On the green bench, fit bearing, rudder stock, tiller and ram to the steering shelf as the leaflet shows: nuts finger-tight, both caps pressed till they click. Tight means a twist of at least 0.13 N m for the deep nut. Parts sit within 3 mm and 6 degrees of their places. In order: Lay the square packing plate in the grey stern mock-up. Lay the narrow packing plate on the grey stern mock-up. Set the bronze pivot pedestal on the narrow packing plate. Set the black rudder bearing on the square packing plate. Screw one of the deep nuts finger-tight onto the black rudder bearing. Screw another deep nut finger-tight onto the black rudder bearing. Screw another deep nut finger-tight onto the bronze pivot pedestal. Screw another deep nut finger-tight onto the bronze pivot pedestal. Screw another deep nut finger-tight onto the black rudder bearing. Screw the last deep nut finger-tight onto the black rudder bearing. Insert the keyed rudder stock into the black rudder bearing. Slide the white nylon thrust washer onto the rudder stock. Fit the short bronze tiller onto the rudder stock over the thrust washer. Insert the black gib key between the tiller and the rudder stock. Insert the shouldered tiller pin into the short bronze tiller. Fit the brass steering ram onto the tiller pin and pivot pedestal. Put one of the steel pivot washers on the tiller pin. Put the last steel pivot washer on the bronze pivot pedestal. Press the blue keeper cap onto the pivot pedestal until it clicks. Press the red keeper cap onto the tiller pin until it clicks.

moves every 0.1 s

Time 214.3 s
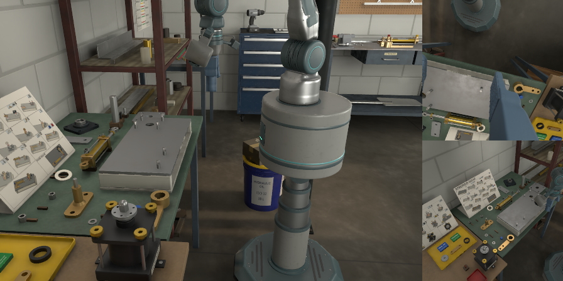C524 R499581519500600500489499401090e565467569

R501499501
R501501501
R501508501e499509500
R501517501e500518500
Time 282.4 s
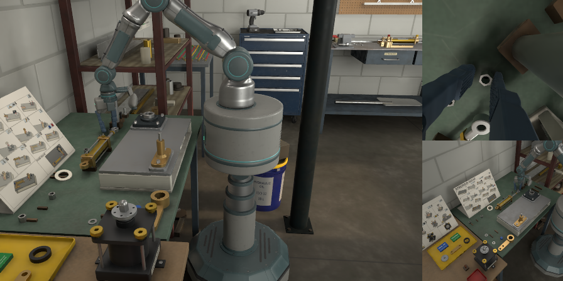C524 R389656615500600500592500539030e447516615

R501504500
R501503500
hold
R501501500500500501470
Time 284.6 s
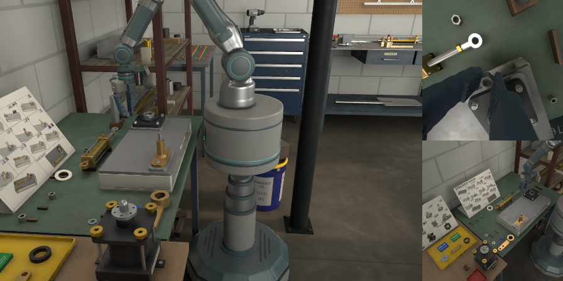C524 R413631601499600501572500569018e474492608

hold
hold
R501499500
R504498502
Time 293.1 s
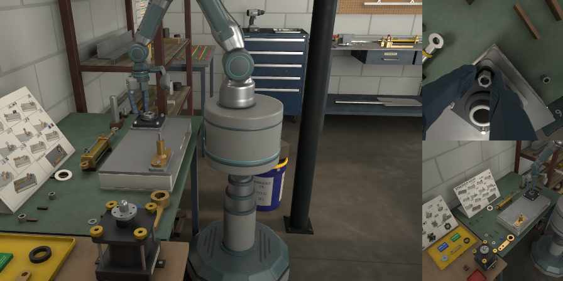C524 R426632610500600499584501555028e480489613

R497499502500462500500
R499500501500485500500
hold
hold
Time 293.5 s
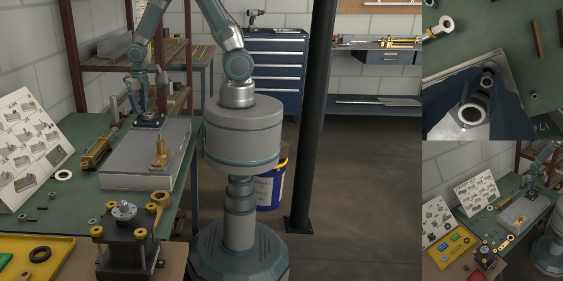C524 R425632611500600500568500573018e479489613

hold
R503499499500525500500
R504499497500549500500
R504499496500557500500
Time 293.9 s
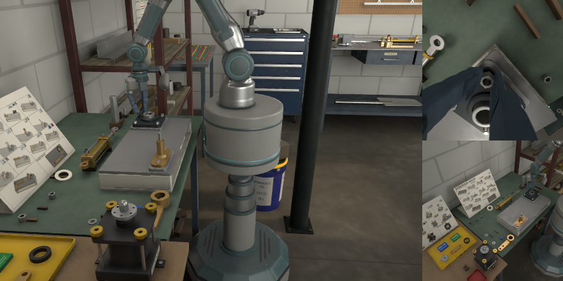C524 R425632610500600500594500534018e479489613

R503499496500557500500
R502499496501558500500
R501499496501558500500
R501499497500558500500
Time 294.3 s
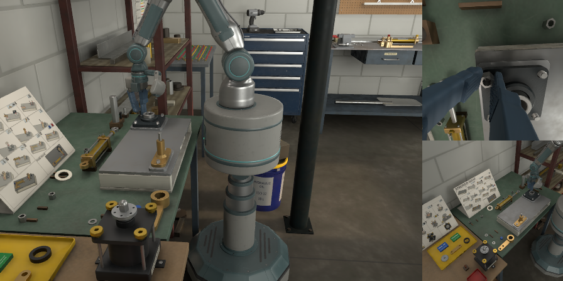C524 R425632608500600500587500450018e479489611

R500499497500558500500
R500499498501558500500
R499499499501558500500
R499499499501558500500
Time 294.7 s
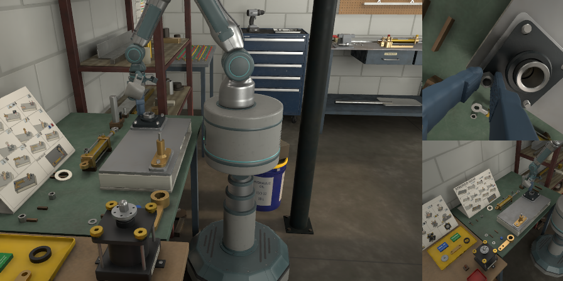C524 R423632607500600500517500401018e479490611

R499499500501558500500
R499499501501558500500
R499499502501558500500
R500499502502558500500
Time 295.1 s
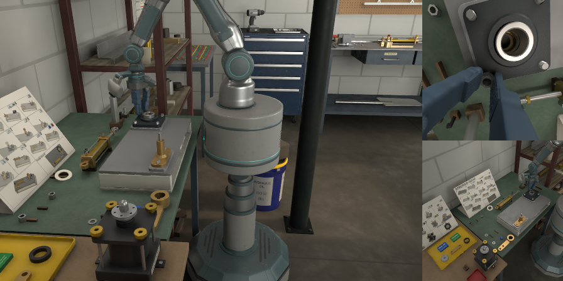C524 R421632608499600499435499424018e478490611

R500499503502558499500
R501499503502558499500
R502499503501558499500
R503499503501558499500
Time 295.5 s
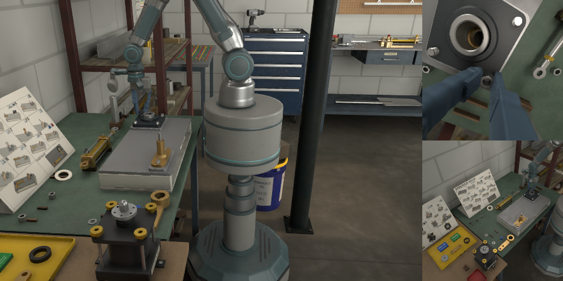C524 R421632609499600499400499490018e477490612

R503499503501557499500
R504499503501558499500
R505499503501558498500
R505499502501558498500
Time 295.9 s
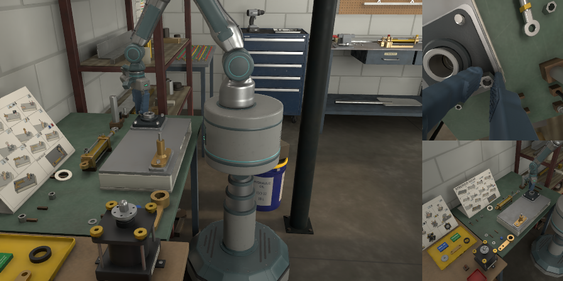C524 R422632611499600500436500577018e478490613

R505499501501554498510
R504499501500533498500
R502499501500512499500
hold
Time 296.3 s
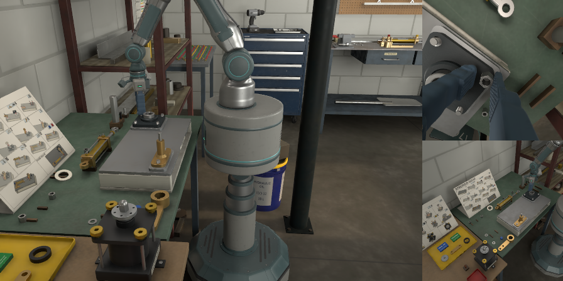C524 R423632612500600500473500596027e478490613

hold
hold
hold
hold
R499499500500475500500
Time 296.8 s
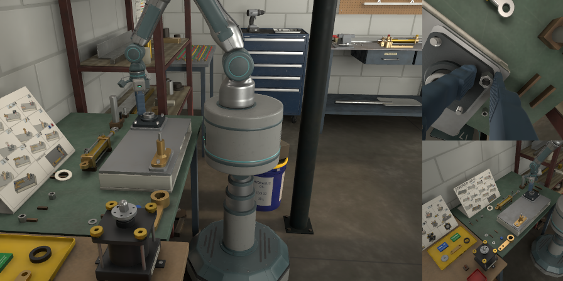C524 R423632612500600500473500596027e478490613

R496499499499451500500
R495496498499443500500
R497494496500443500500
R499495495500442500500
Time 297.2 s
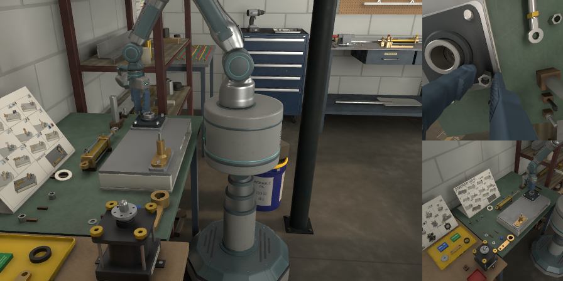C524 R421631611501600500412501548028e477490613

R499498494499442500500
R500499494499442500500
R502499494499443500500
R504499495499443500500
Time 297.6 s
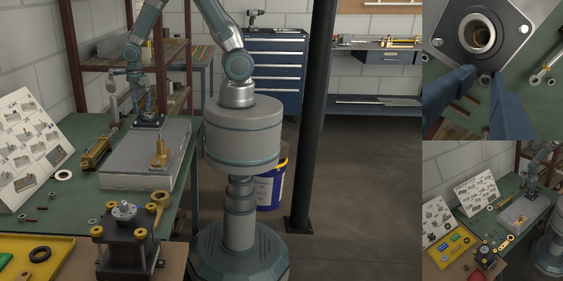C524 R420631608501600501407501463028e477490611

R505499495499442500500
R506499496499442500500
R507498497499443500500
R507498499499443500500
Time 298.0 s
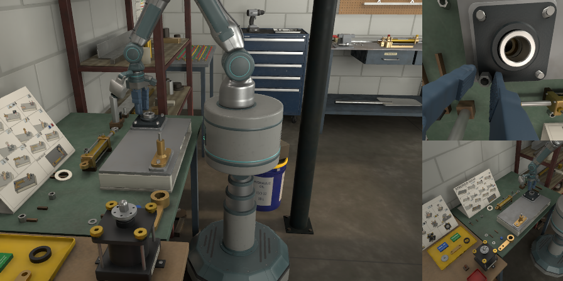C524 R423631606500600501469501405028e479490610

R507499500499443500500
R507500502499443500500
R507499503499442499500
R506498504500442499500
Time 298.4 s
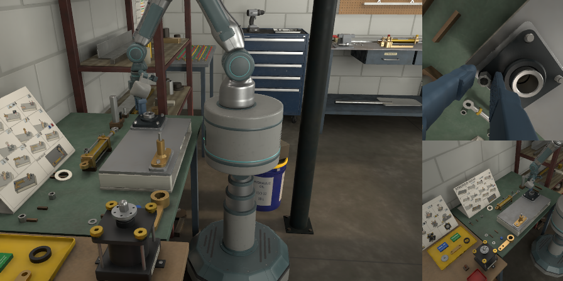C524 R425631606500600500553500415028e480489611

R505499505500443500500
R504499506499443500500
R503499506499442500500
R502501506500442500500
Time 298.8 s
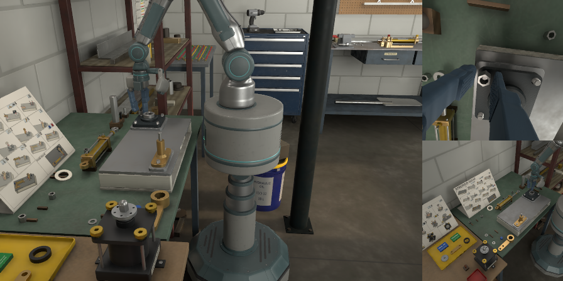C524 R426631608499600499597500476028e481488612

R500504506500443500500
R498503505500443500500
R496500504500446500472
R498499502500466500500
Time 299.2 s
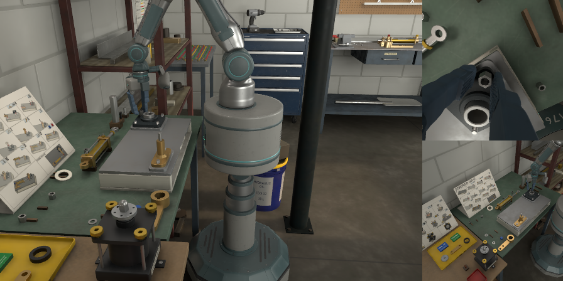C524 R426632611500600499581501558028e479489613

R500500500
R502500500
hold
hold
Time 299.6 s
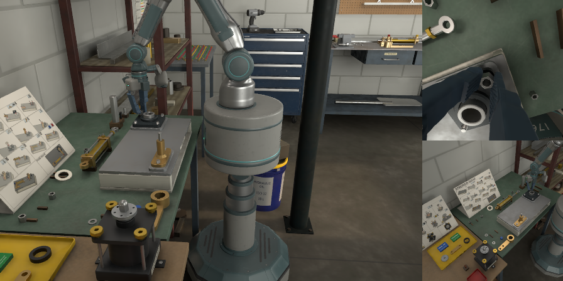C524 R425632611500600500568500573018e479489613

R504500499500525500500
R505499497500549500500
R504499496500558500500
R503499496500558500500
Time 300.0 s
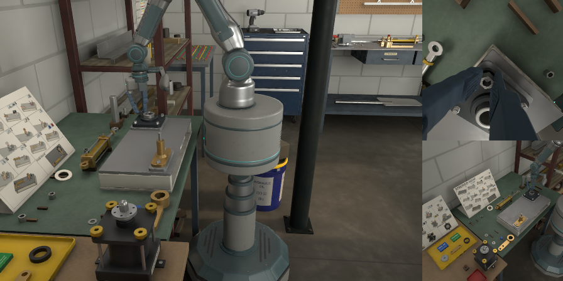C524 R425632610500600500597500525018e479489612

R502499496501558501500
R501499496501559500500
R500499496500559500500
R500499497500558501500
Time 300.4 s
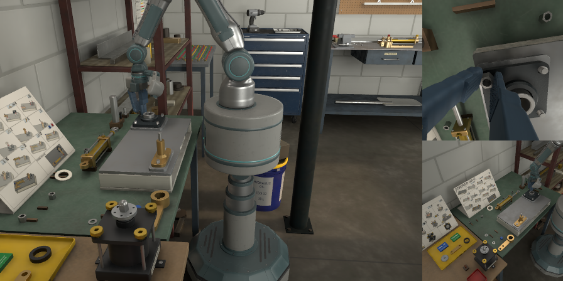C524 R425632608500600500581500441018e479489611

R499499497501558500500
R498499498501559500500
R498499499501559501500
R498499500501558501500
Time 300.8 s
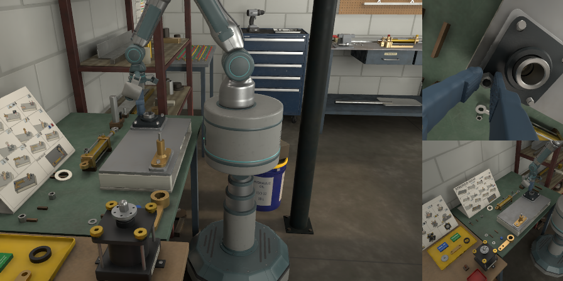C524 R424633607500600500517500402018e478490611

R498499501501558500500
R498500502502558500500
R499500503502558500500
R499499504502559500500
